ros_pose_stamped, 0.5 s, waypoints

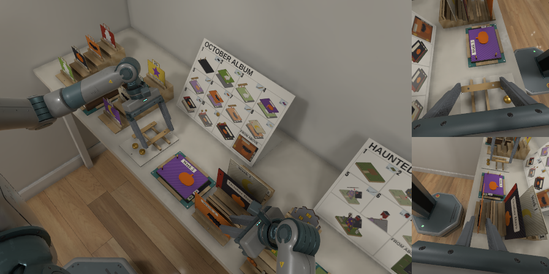R 490 -258 107, 0 62 -79, 100 0 0, 30. L 573 159 56, 0 -47 -88, -100 0 0, 109. Base. Camera 170 -423 922, 47 41 -78, 70 -71 5
right_pose: {position: {x: 0.4900, y: -0.2578, z: 0.1066}, orientation: {x: -0.670, y: -0.667, z: -0.231, w: 0.231}}
right_gripper: {position: 0.0304}
left_pose: {position: {x: 0.5733, y: 0.1594, z: 0.0561}, orientation: {x: 0.685, y: -0.688, z: 0.171, w: 0.171}}
left_gripper: {position: 0.1094}
base: {forward: 0.0000, left: 0.0000, turn_left: 0.000}

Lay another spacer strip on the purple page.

right_pose: {position: {x: 0.4900, y: -0.2585, z: 0.1065}, orientation: {x: -0.669, y: -0.667, z: -0.231, w: 0.231}}
left_pose: {position: {x: 0.5425, y: 0.0585, z: 0.0605}, orientation: {x: 0.684, y: -0.688, z: 0.172, w: 0.172}}
left_gripper: {position: 0.1053}
base: {forward: 0.0001, left: -0.0001, turn_left: 0.000}
